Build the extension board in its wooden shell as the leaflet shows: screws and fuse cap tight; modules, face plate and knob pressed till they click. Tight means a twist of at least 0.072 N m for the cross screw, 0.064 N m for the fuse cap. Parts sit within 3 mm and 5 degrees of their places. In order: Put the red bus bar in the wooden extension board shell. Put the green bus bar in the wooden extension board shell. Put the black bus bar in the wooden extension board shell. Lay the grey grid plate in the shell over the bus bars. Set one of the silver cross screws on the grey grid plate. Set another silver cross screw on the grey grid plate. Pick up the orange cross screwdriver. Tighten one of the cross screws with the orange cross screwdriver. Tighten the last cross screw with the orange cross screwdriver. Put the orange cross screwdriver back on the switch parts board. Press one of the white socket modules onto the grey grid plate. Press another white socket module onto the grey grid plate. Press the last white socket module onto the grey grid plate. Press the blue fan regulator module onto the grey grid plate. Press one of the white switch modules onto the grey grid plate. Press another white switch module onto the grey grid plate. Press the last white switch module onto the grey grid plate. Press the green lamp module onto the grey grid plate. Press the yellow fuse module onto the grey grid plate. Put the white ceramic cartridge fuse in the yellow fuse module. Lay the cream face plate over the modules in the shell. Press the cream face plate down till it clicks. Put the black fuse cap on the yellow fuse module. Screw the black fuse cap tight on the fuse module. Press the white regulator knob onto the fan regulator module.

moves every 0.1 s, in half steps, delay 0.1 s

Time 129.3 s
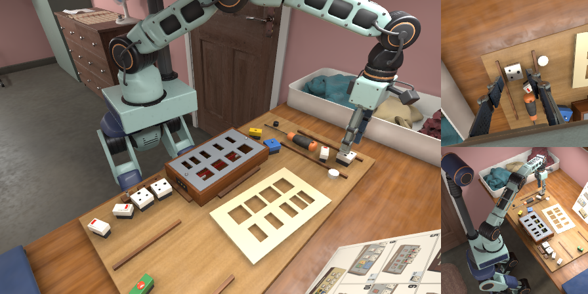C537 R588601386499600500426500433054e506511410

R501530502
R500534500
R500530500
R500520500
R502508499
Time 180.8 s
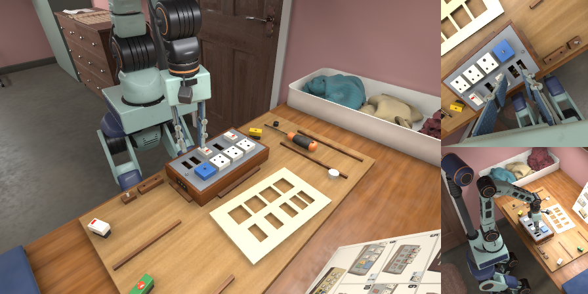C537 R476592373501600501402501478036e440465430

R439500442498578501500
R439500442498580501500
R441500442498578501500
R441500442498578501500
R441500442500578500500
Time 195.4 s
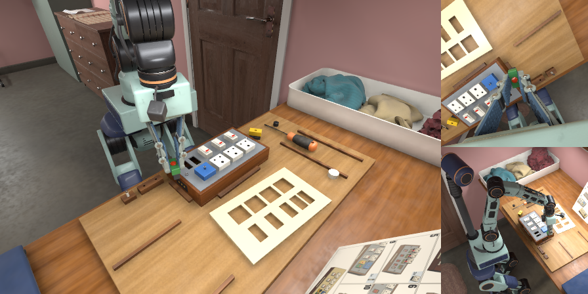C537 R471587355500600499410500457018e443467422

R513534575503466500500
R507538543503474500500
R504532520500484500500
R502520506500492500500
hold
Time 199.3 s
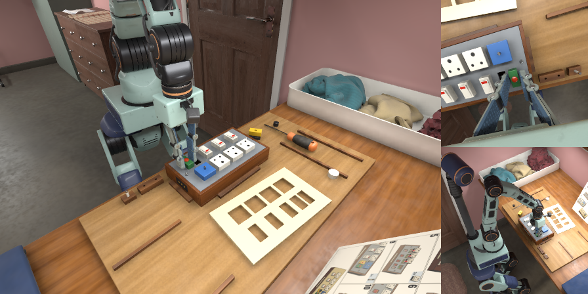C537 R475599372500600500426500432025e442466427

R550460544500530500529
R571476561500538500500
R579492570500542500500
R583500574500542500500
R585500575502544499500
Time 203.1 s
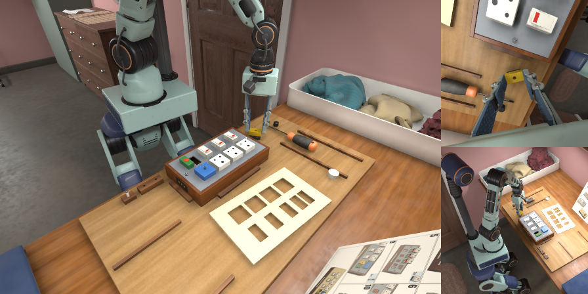C537 R526607417500600500403500524039e466471427

R488424492503512497500
R475412479503520497500
R451424457503526497500
R428446438505526496500
R416474427505526496500
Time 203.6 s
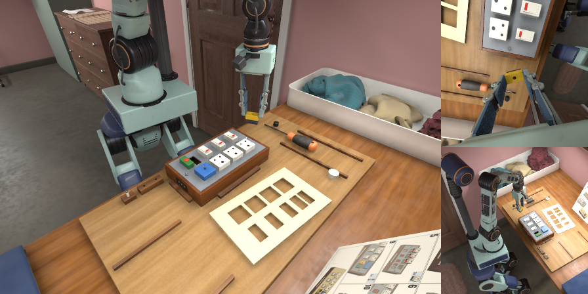C537 R518587411503600502408502540039e446465435

R411492424505526496500
R411500424503526497500
R409502422503528497500
R411502421502526496500
R415506422500526497500
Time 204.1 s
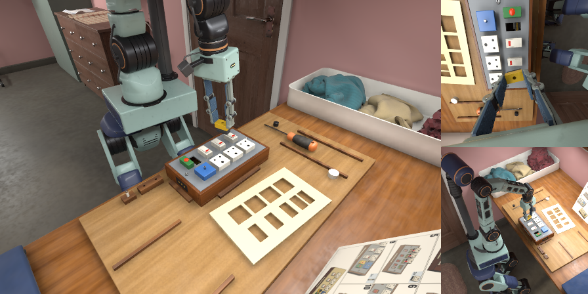C537 R493585389510599505422504562039e436464438

R426518436500524497500
R444532451500518500500
R469538472500510500500
R491536489
R500522500
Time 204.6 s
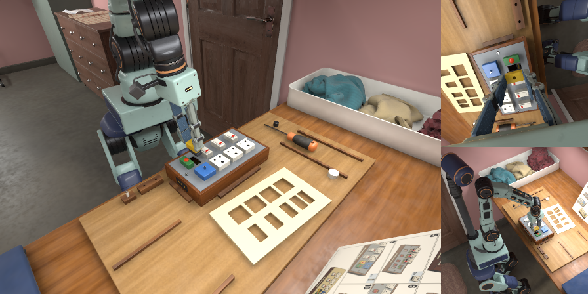C537 R478592376513599505433505574039e439465432

hold
hold
hold
R500506500
R499510498
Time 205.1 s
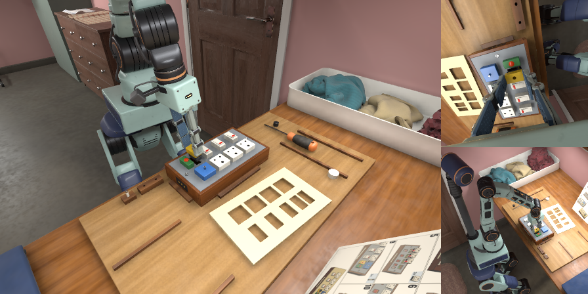C537 R478594376513599504433506574039e439465431

R499510498
R499508498498500501500
R497504500
R496502501
R498504501499500508500
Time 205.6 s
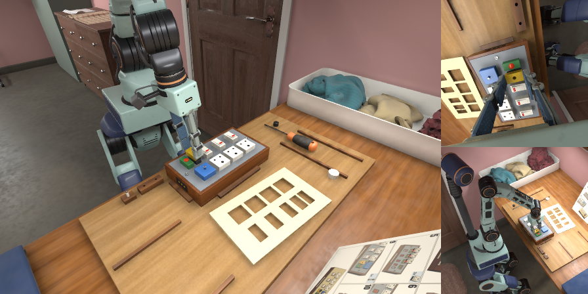C537 R478596376513599504433506574039e440465430

R504504502496500517500
R507508502495500519500
R506508501494500515500
R503504500496500508500
hold
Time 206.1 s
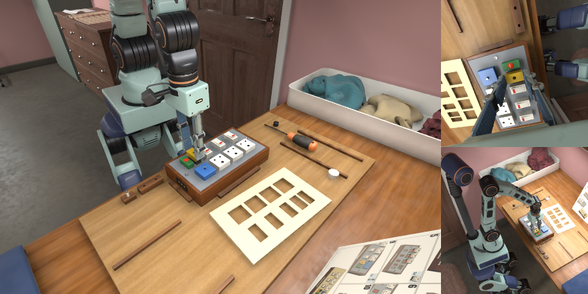C537 R479597377500600501432499574039e443465428

hold
R499510498
R499520498
R500520500
R500520500
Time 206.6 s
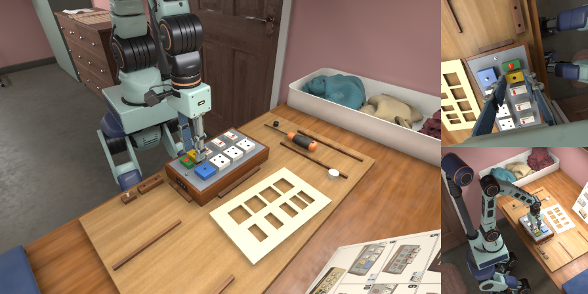C537 R479599377500600500432500574039e444466427

R500522500
R500520500
R500518500
R499516498
R499510498
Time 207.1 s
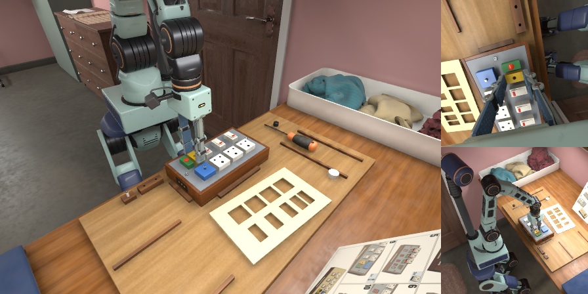C537 R479600377500600500432500574039e445466427

R499502498
hold
R500500500
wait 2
R499500498500500500510
R499500498500500500507
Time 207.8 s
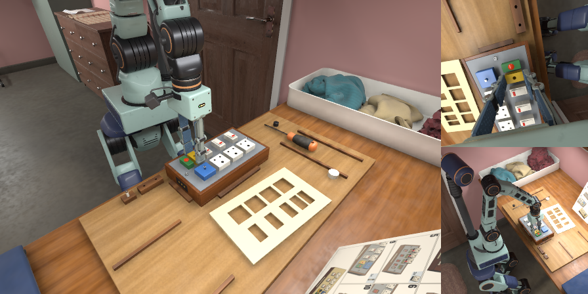C537 R479600377500600500432500574039e445466427

hold
hold
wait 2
R498480501
R492458496500500500473
R462460479
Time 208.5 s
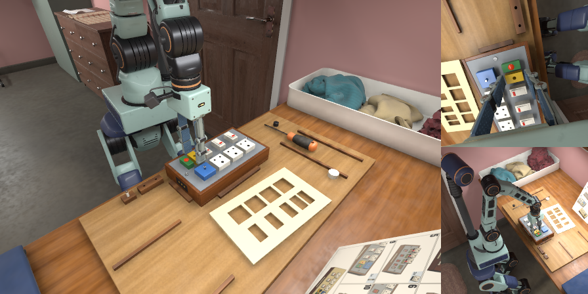C537 R479597377500600500432500574047e442465430

R429474458
R408486446
R403496443
R399502441
R403508443
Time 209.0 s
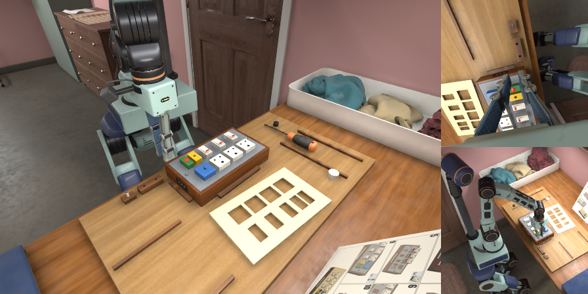C537 R457591364501600500432500574020e438465428

R415518451
R431530458
R457536473
R480532488
R493518498
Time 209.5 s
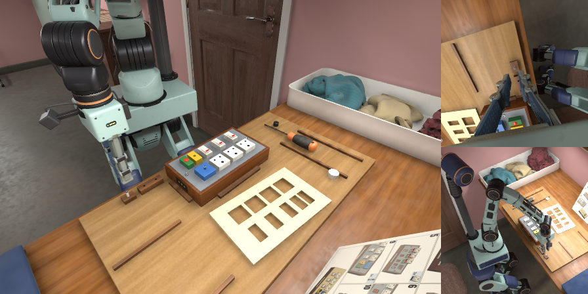C537 R439598353500600501432500574020e440468417

hold
hold
hold
R500510500
R500522500
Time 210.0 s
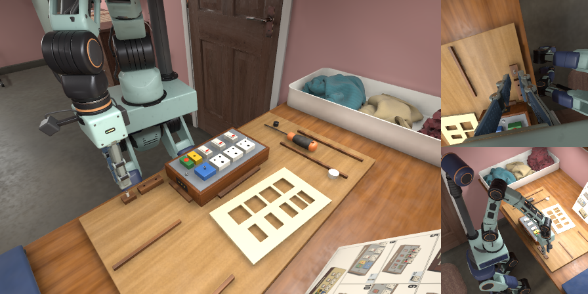C537 R439600353500600500432500574020e440468416

R500532500
R500536500
R500530500
R500520500
hold
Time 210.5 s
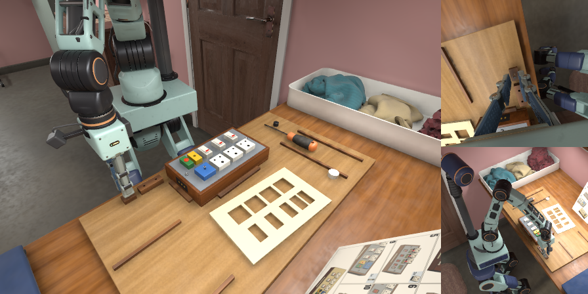C537 R439608353500600501432499574020e442470409

R500502500
hold
R500500500500500500481
hold
hold
